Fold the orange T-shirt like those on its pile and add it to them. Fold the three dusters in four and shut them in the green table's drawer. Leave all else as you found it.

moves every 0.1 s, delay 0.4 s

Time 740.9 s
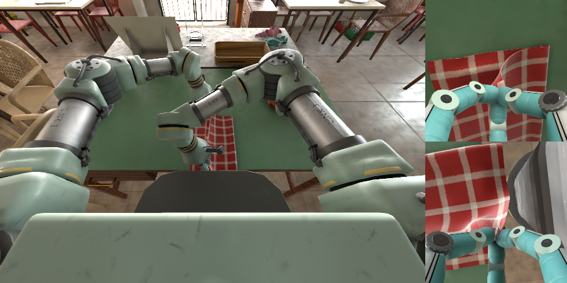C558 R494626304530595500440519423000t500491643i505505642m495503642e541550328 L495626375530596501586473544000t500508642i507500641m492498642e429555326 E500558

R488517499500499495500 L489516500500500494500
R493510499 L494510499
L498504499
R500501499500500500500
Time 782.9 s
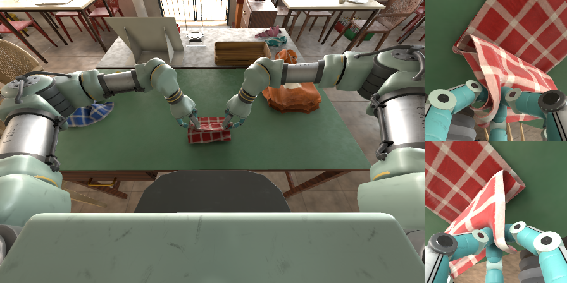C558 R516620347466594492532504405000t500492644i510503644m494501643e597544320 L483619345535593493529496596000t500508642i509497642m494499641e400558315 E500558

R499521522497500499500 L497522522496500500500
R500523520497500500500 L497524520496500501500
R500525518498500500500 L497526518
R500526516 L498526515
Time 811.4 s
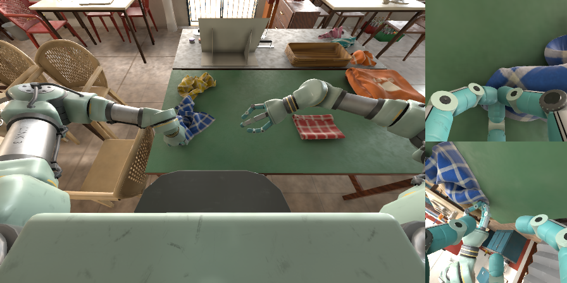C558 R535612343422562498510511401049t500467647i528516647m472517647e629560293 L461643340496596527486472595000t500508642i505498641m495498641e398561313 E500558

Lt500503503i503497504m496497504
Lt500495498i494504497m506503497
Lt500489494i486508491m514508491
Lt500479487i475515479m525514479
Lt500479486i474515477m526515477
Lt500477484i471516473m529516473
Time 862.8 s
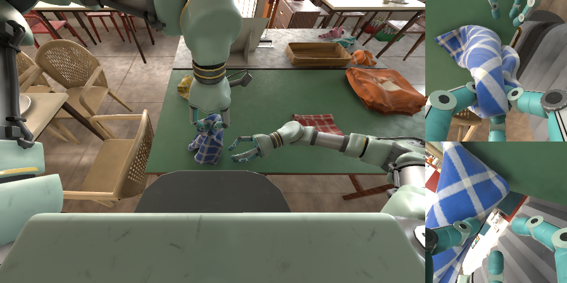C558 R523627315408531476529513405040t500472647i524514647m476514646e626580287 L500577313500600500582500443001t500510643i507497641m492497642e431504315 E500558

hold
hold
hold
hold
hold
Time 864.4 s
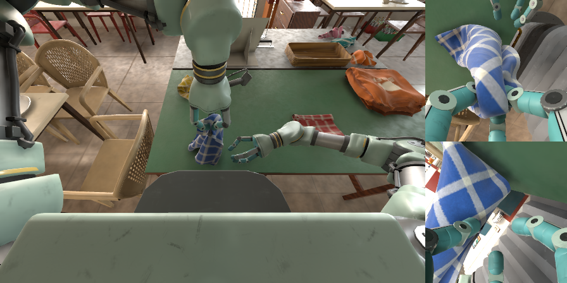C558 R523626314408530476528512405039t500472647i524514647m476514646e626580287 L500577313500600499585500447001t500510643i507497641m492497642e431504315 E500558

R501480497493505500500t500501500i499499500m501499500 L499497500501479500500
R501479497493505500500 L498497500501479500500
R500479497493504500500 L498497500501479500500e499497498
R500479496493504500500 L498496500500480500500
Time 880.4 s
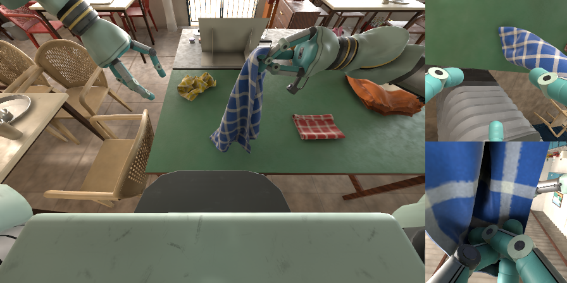C558 R526538331400502502498452412027t500517635i497479636m527501630e636549283 L457563335546589501560468573079t500548647i541476647m459476647e378521290 E500558

hold
hold
hold
hold
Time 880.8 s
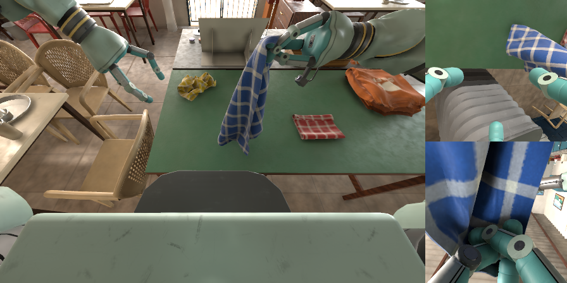C558 R528534332400503502496453412028t500518635i497479636m527501630e637546282 L456564335550587500561465571079t500548647i541476647m458476647e376525288 E500558

hold
L500499498
hold
R500499499500500499500
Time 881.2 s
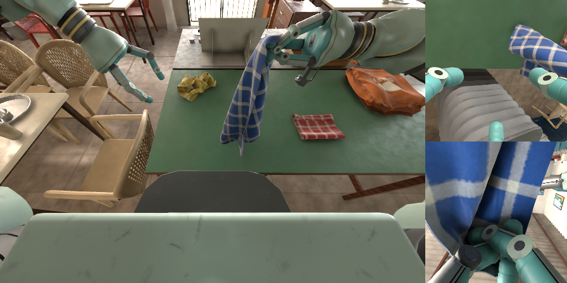C558 R528534332400503502496453412028t500518635i497479636m527501630e637546282 L456564335550587500561465571079t500548647i541476647m458476647e375525288 E500558

hold
hold
hold
hold
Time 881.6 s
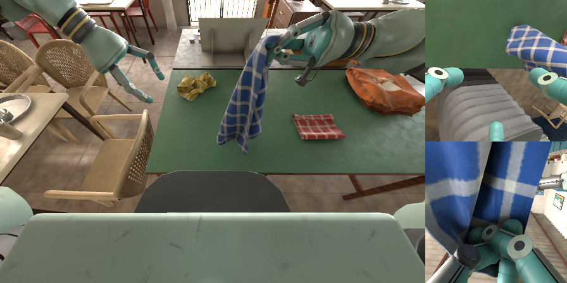C558 R528534332400503502496453412027t500517635i496479636m527501630e637546282 L456565335550587500561465571079t500548647i541476647m458476647e375525288 E500558

Rt500507494
hold
hold
Rt500507493
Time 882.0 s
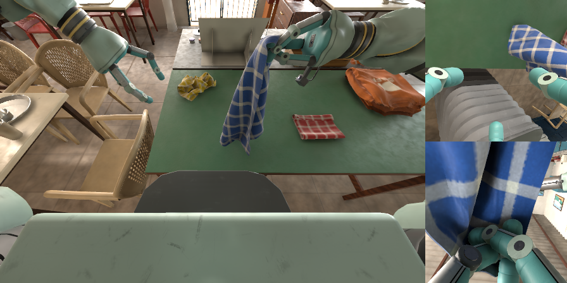C558 R528534332400504502496453412028t500518634i496479636m527501630e637546282 L456565335550587500561465571079t500548647i541476647m458476647e375525288 E500558

hold
hold
hold
hold
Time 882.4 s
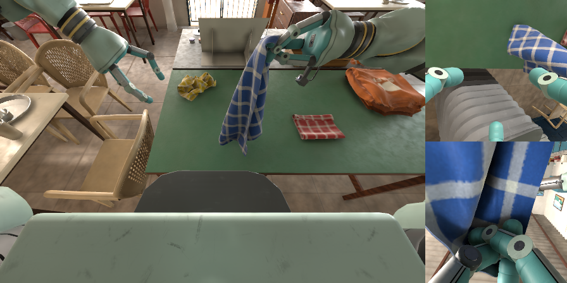C558 R528534332400504502496453412028t500518635i496479636m527501630e637546282 L456565335550587500561465571079t500548647i541476647m458476647e375525288 E500558

hold
hold
hold
hold
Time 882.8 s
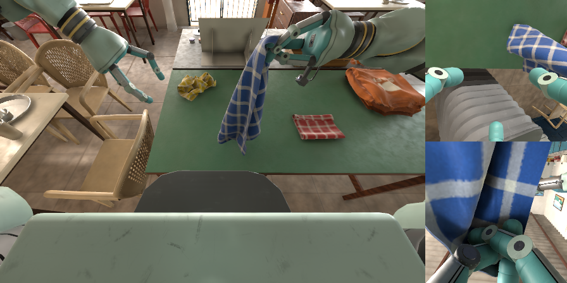C558 R528534332400504502496453412027t500517635i496479636m527501630e637546282 L456565335550587500561465571079t500548647i541476647m458476647e375525288 E500558

hold
hold
hold
hold
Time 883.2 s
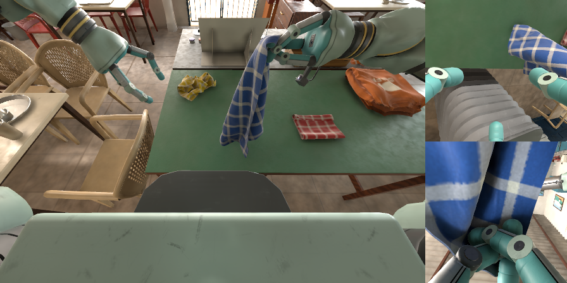C558 R528534332400504502496453412028t500518634i496479636m527501630e637546282 L456565335550587500561465571079t500548647i541476647m458476647e375525288 E500558

hold
hold
hold
hold
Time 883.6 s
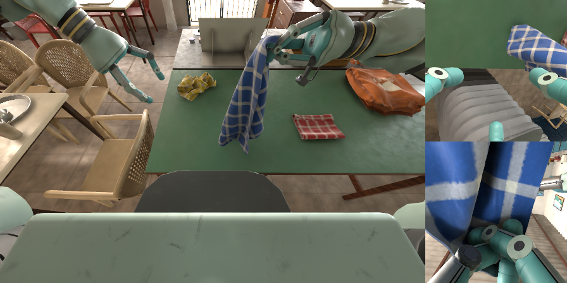C558 R528534332400504502496453412028t500518635i496479636m527501630e637546282 L456565335550587500561465571079t500548647i541476647m458476647e375525288 E500558

hold
hold
hold
hold
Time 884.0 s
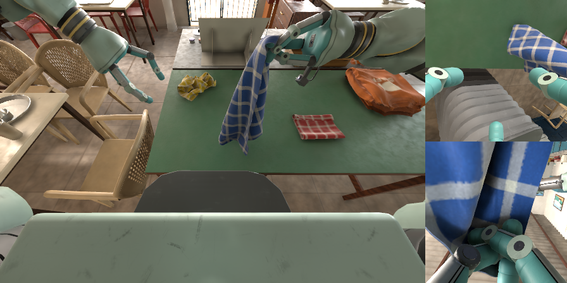C558 R528534332400504502496453412028t500518635i496479636m527501630e637546282 L456565335550587500561465571079t500548647i541476647m458476647e375525288 E500558

hold
hold
hold
hold
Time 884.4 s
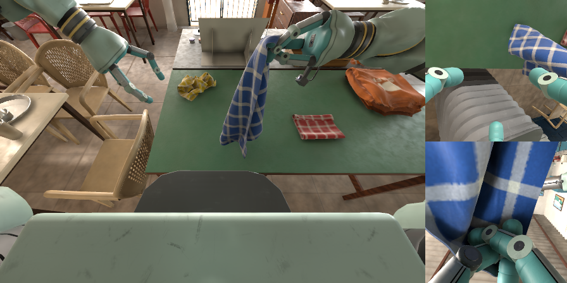C558 R528534332400504502496453412028t500519634i496479636m527501630e637546282 L456565335550587500561465571079t500548647i541476647m458476647e375525288 E500558

hold
hold
hold
hold
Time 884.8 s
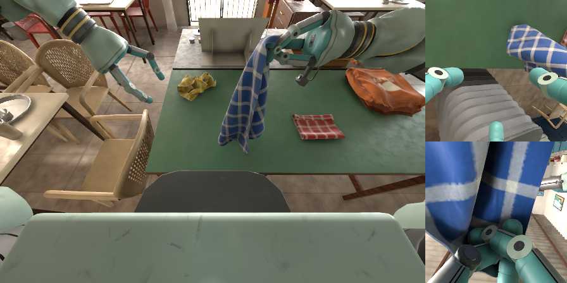C558 R528534332400504502496453412028t500518635i496479636m527501630e637546282 L456565335550587500561465571079t500548647i541476647m458476647e375525288 E500558

hold
Rt500506494
hold
hold
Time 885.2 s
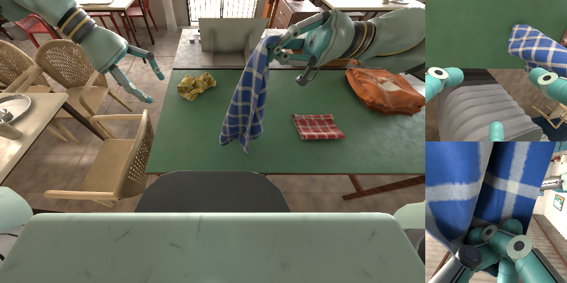C558 R528534332400504502496453412029t500519634i496479636m527501630e637546282 L456565335550587500561465571079t500548647i541476647m458476647e375525288 E500558

hold
hold
hold
hold
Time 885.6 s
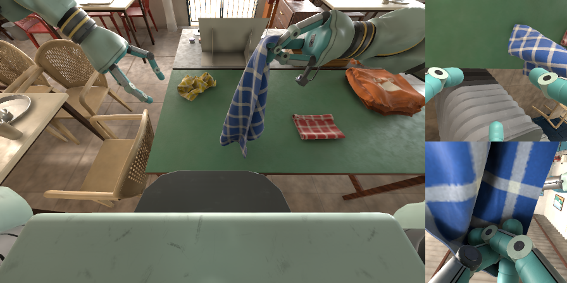C558 R528534332400504502496453412028t500519634i496479636m527501630e637546282 L456565335550587500561465571079t500548647i541476647m458476647e375525288 E500558

hold
hold
hold
hold
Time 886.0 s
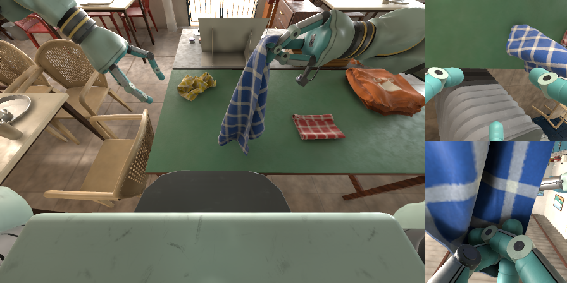C558 R528534332400504502496453412028t500518635i496479636m527501630e637546282 L456565335550587500561465571079t500548647i541476647m458476647e375525288 E500558

hold
hold
hold
hold
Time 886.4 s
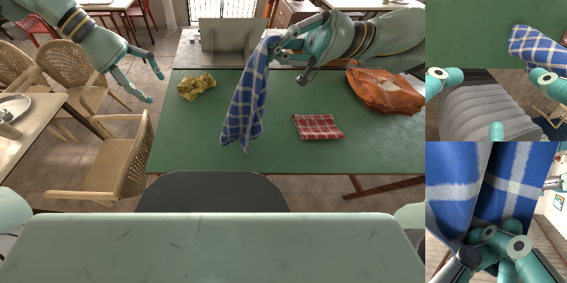C558 R528534332400504502496453412029t500519634i496479636m527501630e637546282 L456565335550587500561465571079t500548647i541476647m458476647e375525288 E500558

hold
hold
hold
hold
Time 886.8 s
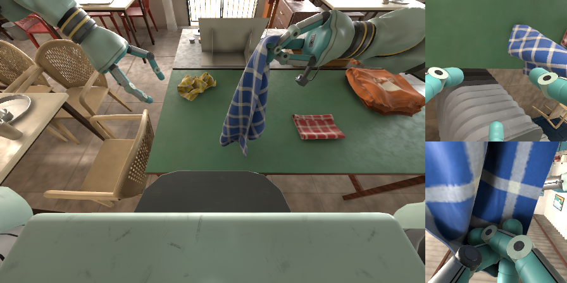C558 R528534332400504502496453412029t500519634i496479636m527501630e637546282 L456565335550587500561465571079t500548647i541476647m458476647e375525288 E500558

hold
hold
Rt500507493
Rt500506494
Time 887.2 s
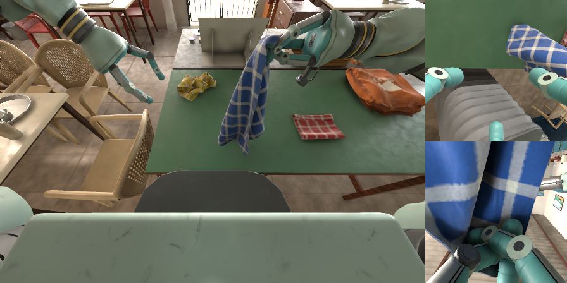C558 R528534332400504502496453412028t500518635i496479636m527501630e637546282 L456565335550587500561465571079t500548647i541476647m458476647e375525288 E500558

hold
Rt500506495
hold
hold
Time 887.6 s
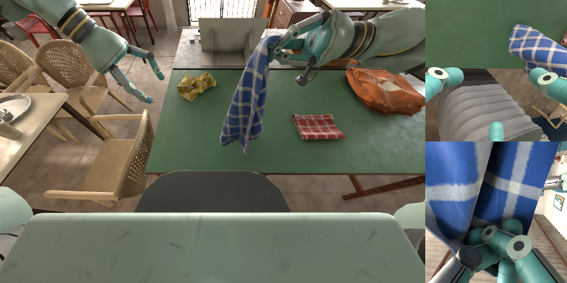C558 R528534332400504502496453412029t500519634i496479635m527501630e637546282 L456565335550587500561465571079t500548647i541476647m458476647e375525288 E500558

Rt500506494
hold
hold
hold
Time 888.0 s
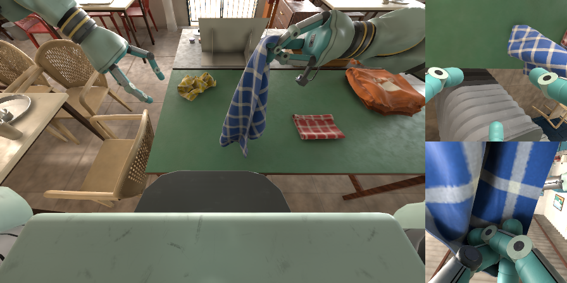C558 R528534332400504502496453412029t500519634i496479635m527501630e637546282 L456565335550587500561465571079t500548647i541476647m458476647e375525288 E500558

Rt500507493
hold
hold
hold
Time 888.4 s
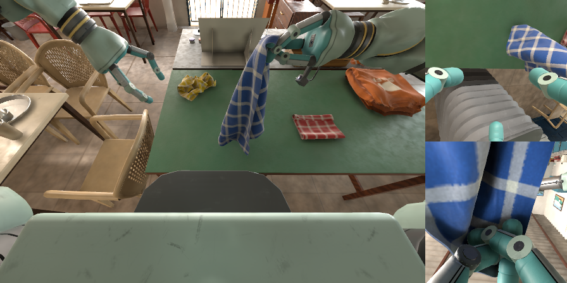C558 R528534332400504502496453412028t500518635i496479635m527501630e637546282 L456565335550587500561465571079t500548647i541476647m458476647e375525288 E500558

hold
Rt500506495
hold
hold
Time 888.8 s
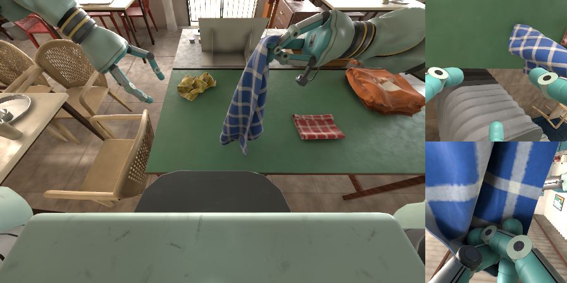C558 R528534332400504502496453412029t500519634i496479635m527501630e637546282 L456565335550587500561465571079t500548647i541476647m458476647e375525288 E500558

Rt500506494
hold
hold
hold
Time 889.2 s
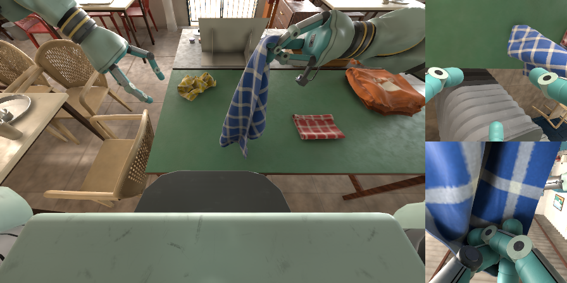C558 R528534332400504502496453412029t500519634i496479635m527501630e637546282 L456565335550587500561465571079t500548647i541476647m458476647e375525288 E500558

hold
Rt500507493
Rm503482489
Ri473503480
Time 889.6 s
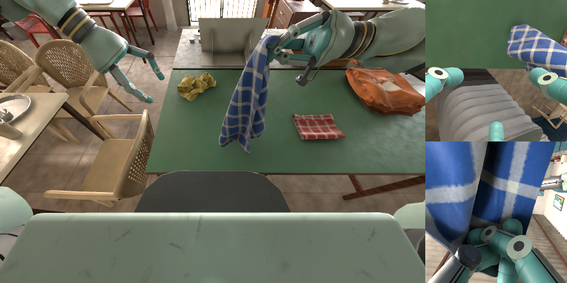C558 R528534332400504502496453412029t500518635i495479635m527501630e637546282 L456565335550587500561465571079t500548647i541476647m458476647e375525288 E500558

hold
hold
Rt500505495m503482488
hold
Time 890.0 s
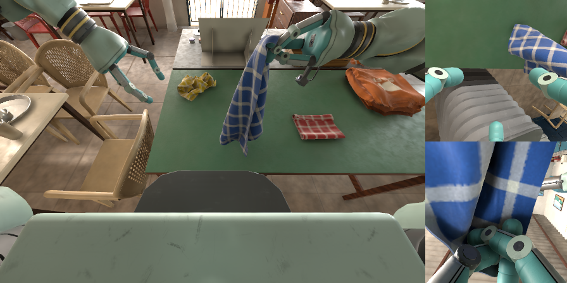C558 R528534332400504502496453412029t500519634i495479635m527501630e637546282 L456565335550587500561465571079t500548647i541476647m458476647e375525288 E500558

hold
hold
hold
Rt500506494
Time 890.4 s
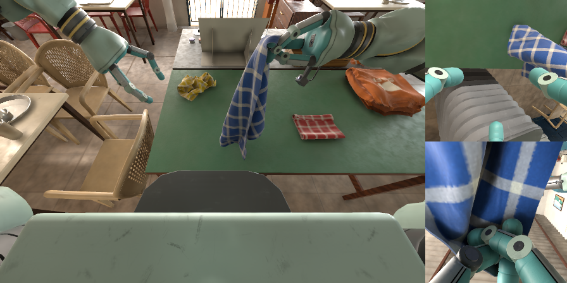C558 R528534332400504502496453412029t500519634i496479635m528501630e637546282 L456565335550587500561465571079t500548647i541476647m458476647e375525288 E500558

hold
hold
hold
hold
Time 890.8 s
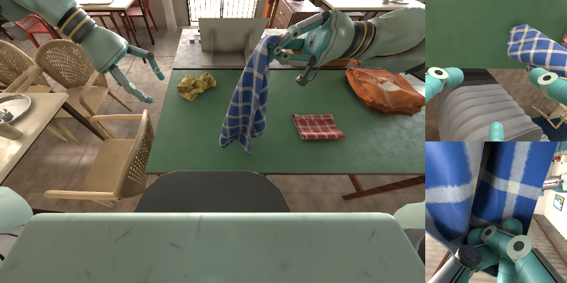C558 R528534332400504502496453412029t500519634i495479635m528501630e637546282 L456565335550587500561465571079t500548647i541476647m458476647e375525288 E500558

hold
Rt500505495
hold
hold
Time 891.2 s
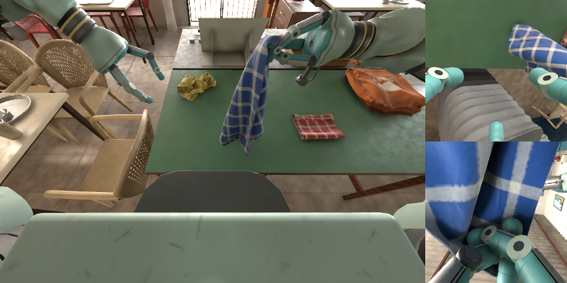C558 R528534332400504502496453412030t500519634i495479635m528501630e637546282 L456565335550587500561465571079t500548647i541476647m458476647e375525288 E500558

hold
hold
hold
hold
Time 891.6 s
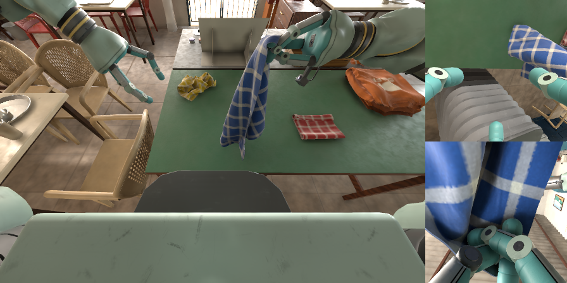C558 R528534332400504502496453412029t500519634i495479635m528501630e637546282 L456565335550587500561465571079t500548647i541476647m458476647e375525288 E500558

Rt500506494
hold
hold
hold
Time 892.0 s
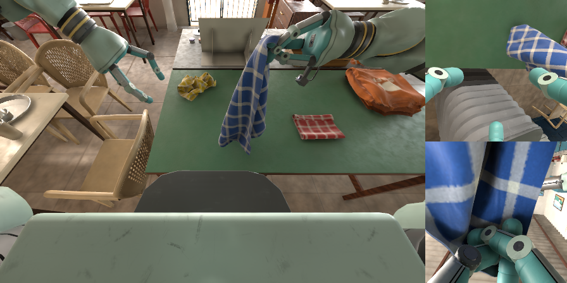C558 R528534332400504502496453412029t500519634i495479635m528501630e637546282 L456565335550587500561465571079t500548647i541476647m458476647e375525288 E500558

hold
hold
hold
Rt500505495
